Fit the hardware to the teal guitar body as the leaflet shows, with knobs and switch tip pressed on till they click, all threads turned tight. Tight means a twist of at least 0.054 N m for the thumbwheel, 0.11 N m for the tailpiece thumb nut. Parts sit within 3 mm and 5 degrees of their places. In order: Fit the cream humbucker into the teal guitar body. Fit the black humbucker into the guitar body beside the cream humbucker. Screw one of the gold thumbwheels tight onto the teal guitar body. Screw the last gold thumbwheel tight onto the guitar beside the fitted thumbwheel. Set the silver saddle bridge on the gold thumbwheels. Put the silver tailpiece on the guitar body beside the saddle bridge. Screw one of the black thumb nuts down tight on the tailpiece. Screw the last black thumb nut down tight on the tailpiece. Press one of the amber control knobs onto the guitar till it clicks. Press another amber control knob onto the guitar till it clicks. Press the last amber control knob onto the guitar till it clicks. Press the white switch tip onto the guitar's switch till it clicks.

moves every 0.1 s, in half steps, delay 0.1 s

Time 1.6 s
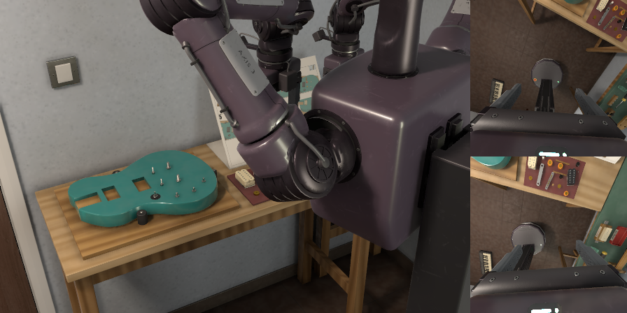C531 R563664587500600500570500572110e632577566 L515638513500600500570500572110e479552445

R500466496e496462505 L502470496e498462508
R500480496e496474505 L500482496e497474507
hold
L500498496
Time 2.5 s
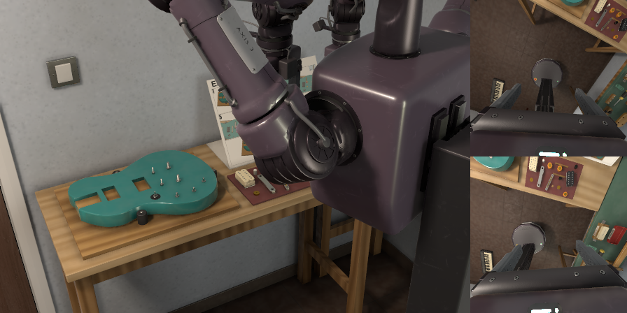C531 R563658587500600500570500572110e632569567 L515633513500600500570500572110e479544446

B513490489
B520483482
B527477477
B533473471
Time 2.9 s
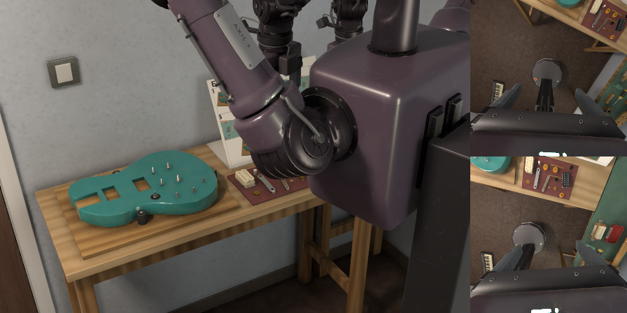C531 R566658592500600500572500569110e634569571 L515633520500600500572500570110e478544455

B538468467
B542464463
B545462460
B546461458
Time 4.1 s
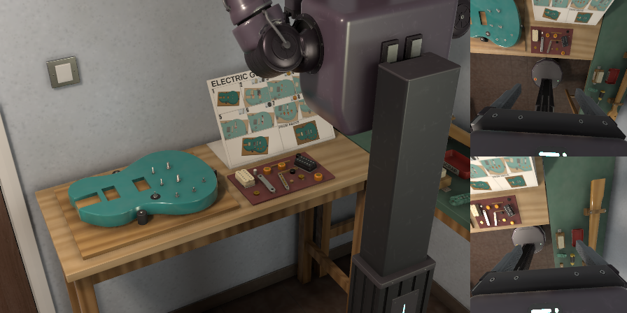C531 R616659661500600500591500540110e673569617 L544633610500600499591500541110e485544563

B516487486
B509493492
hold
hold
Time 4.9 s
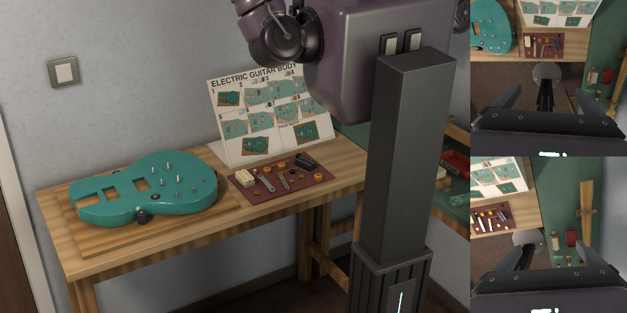C531 R622658666500600500593500537110e677569620 L548633617500600500593500537110e488544571

hold
hold
hold
E501500
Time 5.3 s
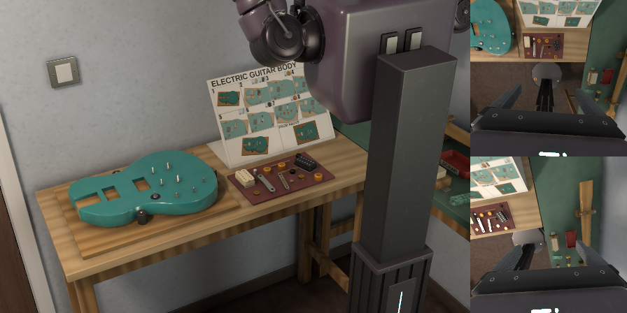C531 R622658667500600500593500537110e677569620 L548633619500600500593500537110e488544571

E516502
E544504
E578508
R500500498 E605510
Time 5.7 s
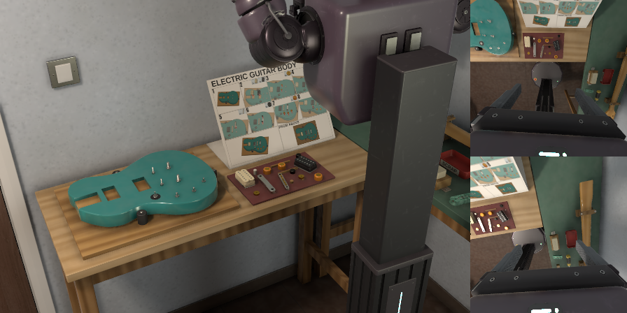C531 R622658667500600500593500537110e677569620 L548633618500600500593500537110e488544571

E619512
E616512
E596510
E563506
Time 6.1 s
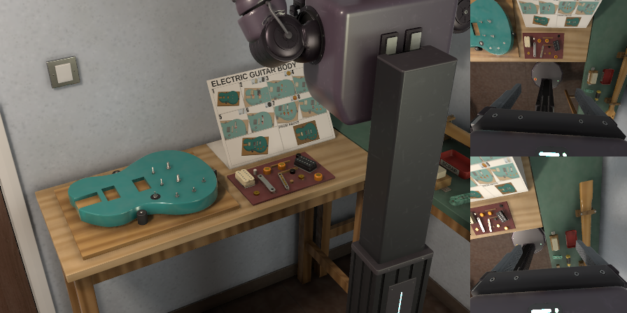C531 R622658667500600500593500537110e677569620 L548633618500600500593500537110e488544571

L500500497
hold
hold
hold
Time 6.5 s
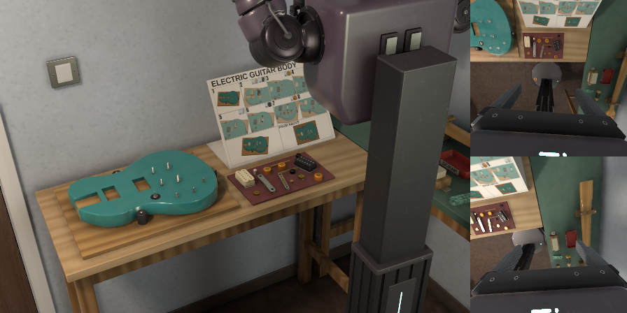C531 R622658667500600500593500537110e677569620 L548633618500600500593500537110e488544571

hold
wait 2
L499500499
L499502504500494497500
L500506511502488493500
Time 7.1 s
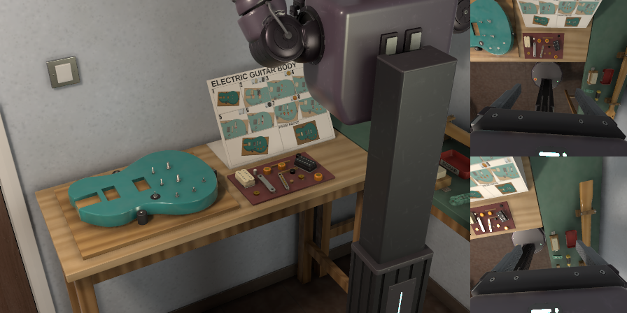C531 R622658667500600500593500537110e677569620 L548633619500600500593500537110e488544571

L498510521503482492500e481520521
L497516531503474489500e476530529
L495522538503466486500e468538534
L491530545502460484500e466546536
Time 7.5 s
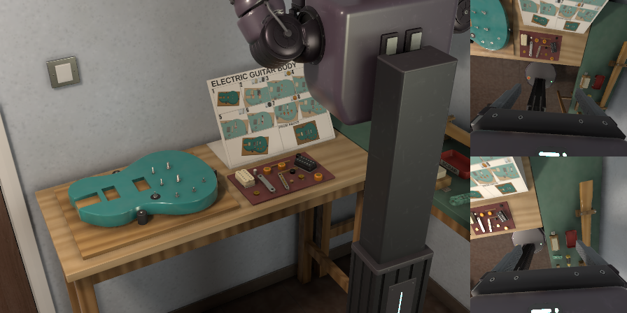C531 R622658667500600500593500537110e677569620 L548636625508600502585492553110e482550577

L485538551500454483500e461554538
L478548552500446483500e457564536
L471558553497440483500e456572535
L461568552496436484500e456580532
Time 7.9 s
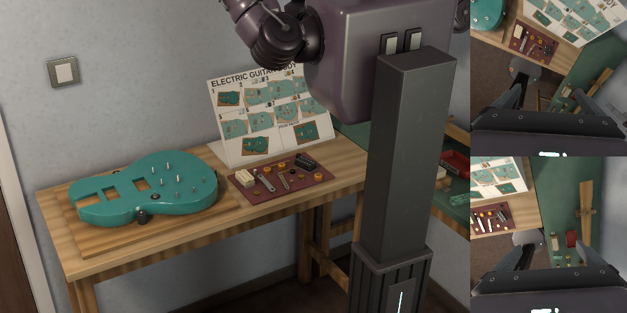C531 R622658667500600500593500537110e677569620 L545646637519598507557484580110e473564585

L453582546493434487500e459584526
L444594538492430489500e460592519
L436604526490428493500e460596511
L429612513489430497500e469590505
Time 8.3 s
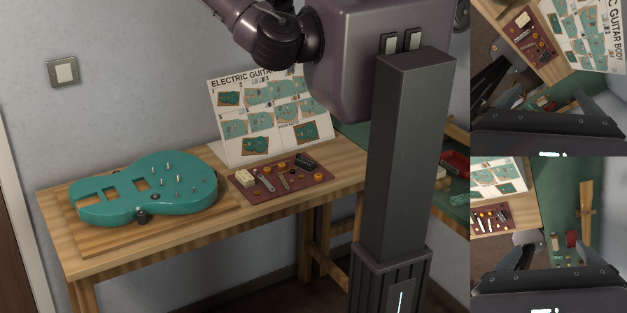C531 R622658667500600500593500537110e677569620 L534666647523597511507487599110e463584589

L426618499486432500500e475586500
L425620484484434504500e477588494
L425616469484438507500e479586487
L428610458486444508500e482572484
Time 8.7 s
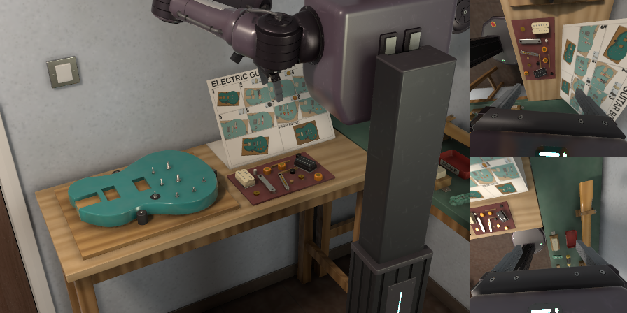C531 R622658667500600500593500537110e677570620 L519689647517598511462496593110e459598588

L434600453487450510500e487562481
L441590448489456511500e492556483
L451574450490464513500e492548480
L461560454491472511500
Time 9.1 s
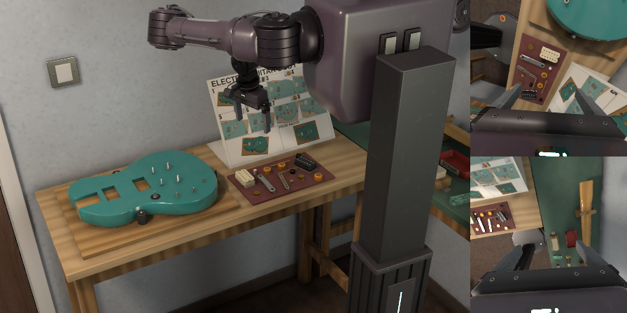C531 R622658667500600500593500537110e677569620 L503714636506600504427501568110e455616582

L469542463493480507500
L481528471496488504500
L492512486500494503500
hold
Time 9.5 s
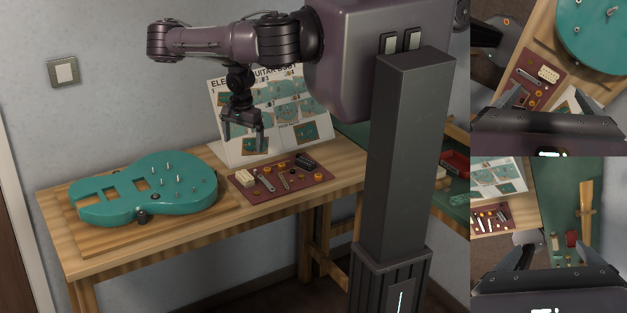C531 R622658667500600500593500537110e677569620 L498723629500600500418500558110e454619580

L499498499500500500500
hold
R500498497
hold
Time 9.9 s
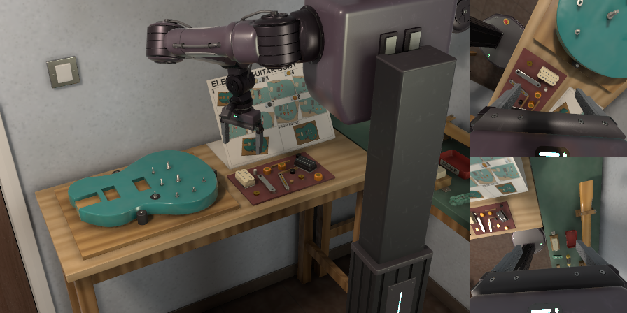C531 R622658667500600500593500537110e677569620 L497723630500600500418500557110e454619580

L500498497
L501498496
hold
L499498496
hold
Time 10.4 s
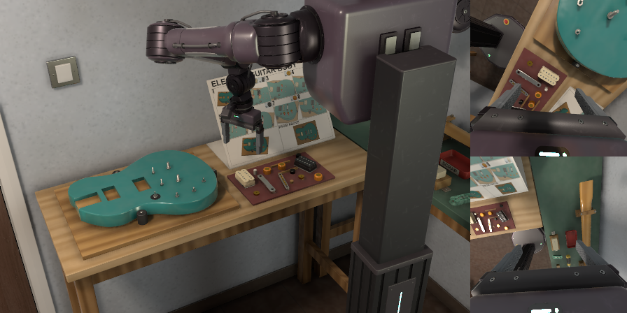C531 R622658667500600500593500537110e677569620 L498723629500600500418500557110e454619580

hold
L500502497500468500460
L501506499500432500460
L500510500500410500460
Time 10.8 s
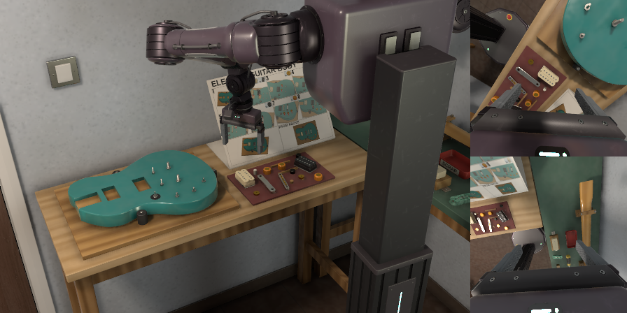C531 R622658667500600500593500537110e677569620 L498723629500600500409500542110e454620580

L500516500500398500500
L501520499500392500460
L500520500500392500460
L500522500500392500500
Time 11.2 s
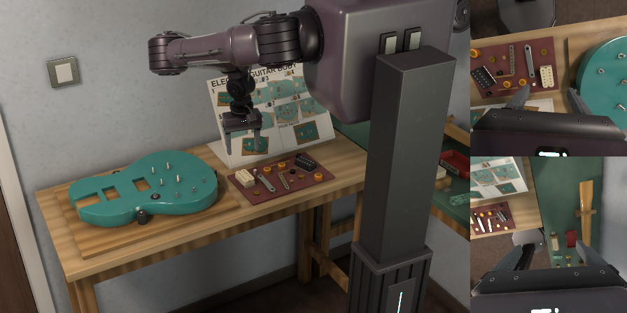C531 R622658667500600500593500537110e677569620 L498727630500600500410500457070e455628578

L500522500500390500500
L501522499500390500500
L501522499501392501500e509526497
L501522499501392501500e509524497
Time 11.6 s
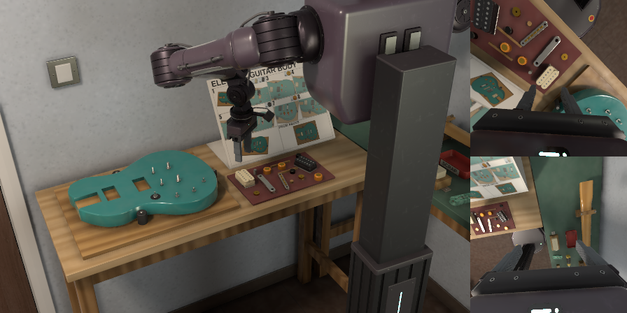C531 R622658667500600500593500537110e677569620 L498732630500600500462500407050e456633576

L500522500500390500500
L500522500500390500500
L500522500500392500500
L500522500500392500500
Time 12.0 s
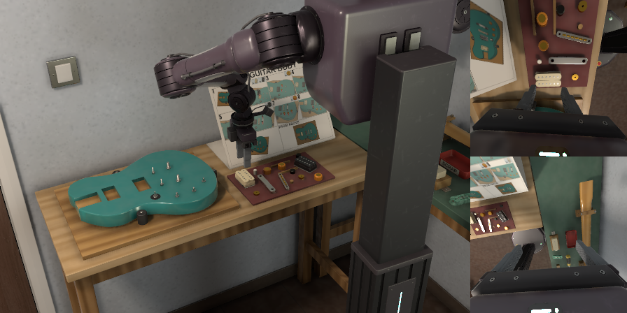C531 R622658667500600500593500537110e677569620 L498738631500600500552500415050e459641574

L501522499500390500500
L501520499500392500500
L500518500501392501500e513522493
L499514499501390501500e511520492
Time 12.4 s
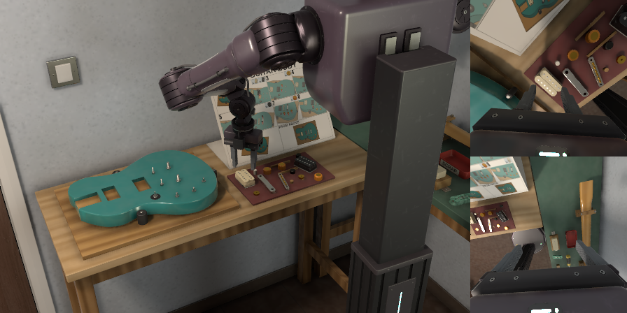C531 R622658667500600500593500537110e677569620 L498743631500600499598500481050e462647572

L500510500501396499500e513524490
L501508499501420499500e510520493
L500504497500446500500
L500500497500472500500
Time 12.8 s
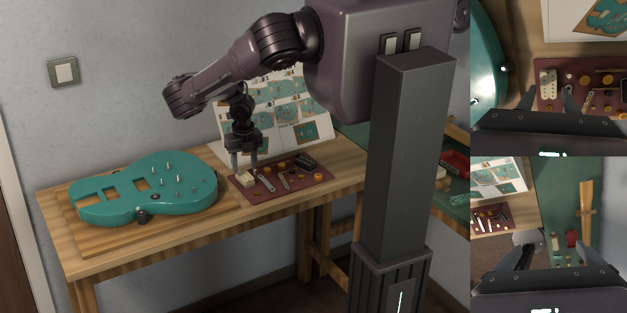C531 R622658667500600500593500537110e677570620 L498745631500600500592500539050e464651570

hold
hold
hold
L499510496
L499520496500502500500
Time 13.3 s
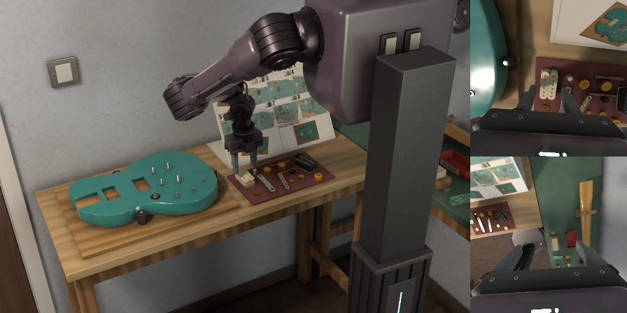C531 R622658667500600500593500537110e677569620 L498745631500600500589500546050e464652569

L500526497
L500524497
L500518497
L501508499
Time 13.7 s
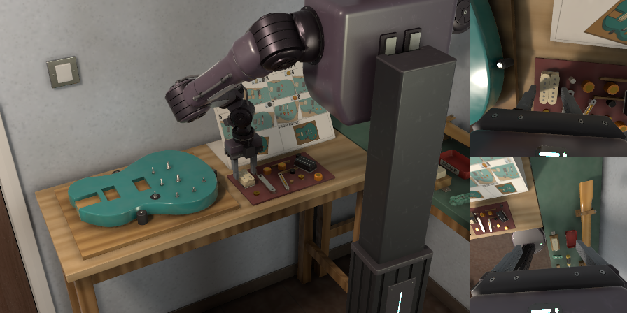C531 R622658667500600500593500537110e677570620 L498750631500600499589500545050e466653570

hold
L500500497
L500500497500500500460
L499498499500500500460
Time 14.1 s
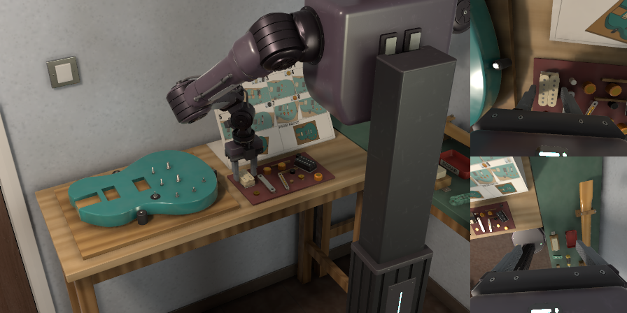C531 R622658667500600500593500537110e677570620 L499751631500600500589500545050e466654570

L499498499500500500460
hold
L500498497503500500462
hold
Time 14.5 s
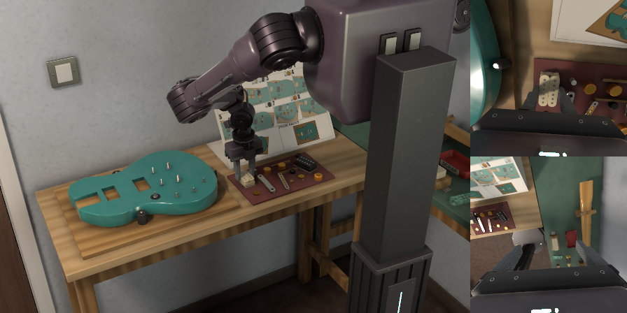C531 R622658667500600500593500537110e677570620 L499751631500600500589500545037e466654569

L500500497500500500500
hold
hold
hold
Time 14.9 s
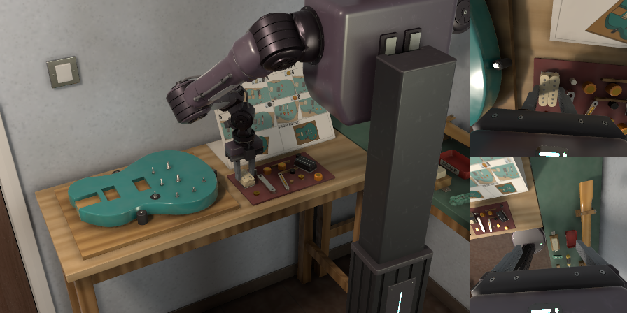C531 R622658667500600500593500537110e677569620 L499751631500600500589500545037e466654570

hold
L500484497
L497466497
L487448496
L473438490
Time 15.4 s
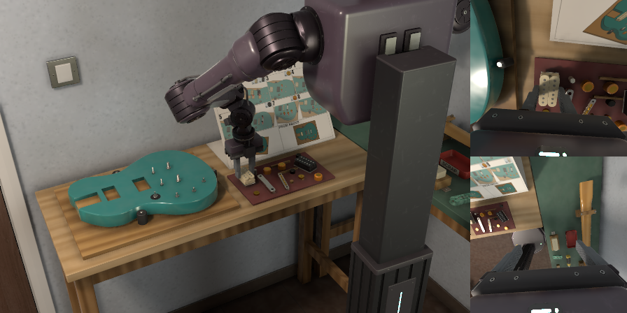C531 R622658667500600500593500537110e677570620 L498748631500600500589500545037e465653569

L449438482
L428444475
L415454471
L410466471e465460461
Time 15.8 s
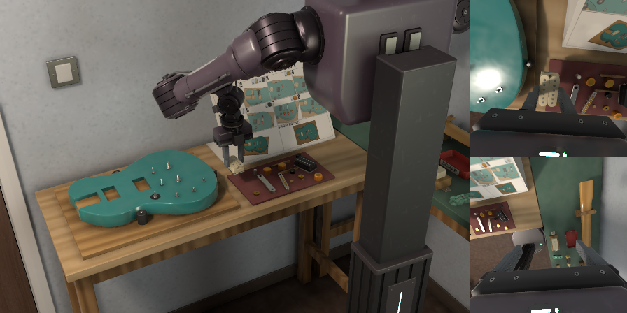C531 R622658667500600500593500537110e677570620 L486734627500600500589500545037e455644560

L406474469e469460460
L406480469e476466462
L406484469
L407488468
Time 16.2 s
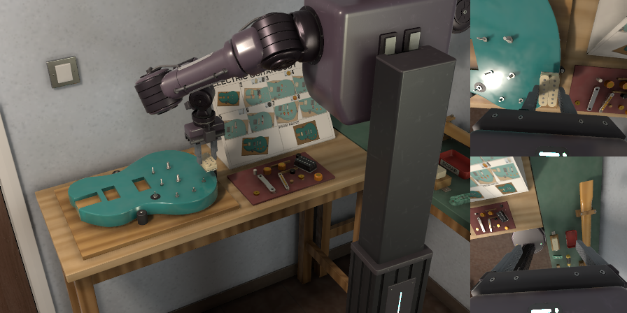C531 R622658667500600500593500537110e677569620 L465729621500600500589500545037e449636551

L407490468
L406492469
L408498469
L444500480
